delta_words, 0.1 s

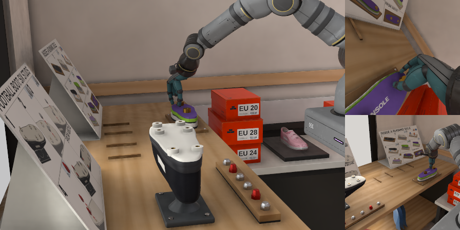R -1 335 1567, 0 100 0, -50 0 86, 18, tips 12 18 105, 13 59 106, 6 37 62. Base. Camera 396, -1 23 97, 100 3 0

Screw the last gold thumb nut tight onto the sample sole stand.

R right 22 near 1 tipaway 0 close 4t503503500i500500500m500500500 B500500500
